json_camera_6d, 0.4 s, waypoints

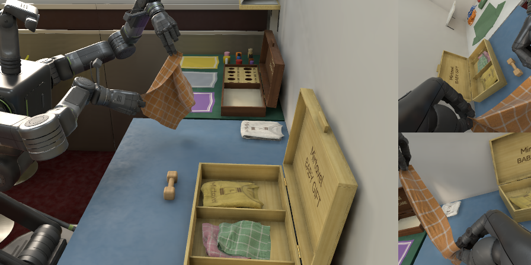R -211 -105 1380, 31 14 94, 94 12 -33, 0, tips 14 40 125, 24 47 125, 6 47 125, -10 43 56, -22 42 51. L -96 -290 1381, 43 83 35, -16 -31 94, 0, tips 13 -38 125, 24 -49 125, 7 -51 125, -10 -43 56, -22 -42 51. Base. Camera 1561, -1 -88 -47
{"right": {"position": [-0.211, -0.105, 1.380], "rotation": [0.162, -0.982, 0.096, 0.937, 0.123, -0.326], "gripper": 0.000, "thumb": [0.014, 0.040, 0.125], "index": [0.024, 0.047, 0.125], "middle": [0.006, 0.047, 0.125], "ring": [-0.010, 0.043, 0.056], "little": [-0.022, 0.042, 0.051]}, "left": {"position": [-0.096, -0.290, 1.381], "rotation": [-0.888, 0.460, 0.001, -0.160, -0.312, 0.936], "gripper": 0.000, "thumb": [0.013, -0.038, 0.125], "index": [0.024, -0.049, 0.125], "middle": [0.007, -0.051, 0.125], "ring": [-0.010, -0.043, 0.056], "little": [-0.022, -0.042, 0.051]}, "base": [0.000, 0.000, 0.000]}

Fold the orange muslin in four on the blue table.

{"right": {"position": [-0.233, -0.115, 1.369], "rotation": [0.336, -0.924, 0.184, 0.840, 0.205, -0.503], "gripper": 0.000, "thumb": [0.020, 0.074, 0.107], "index": [0.018, 0.032, 0.117], "middle": [0.004, 0.032, 0.115], "ring": [-0.010, 0.043, 0.056], "little": [-0.021, 0.041, 0.051]}, "left": {"position": [-0.095, -0.279, 1.392], "rotation": [-0.911, 0.394, -0.120, -0.257, -0.317, 0.913], "gripper": 0.000, "thumb": [0.017, -0.057, 0.118], "index": [0.021, -0.041, 0.122], "middle": [0.006, -0.043, 0.121], "ring": [-0.010, -0.043, 0.056], "little": [-0.021, -0.042, 0.051]}, "base": [0.000, 0.000, 0.000]}
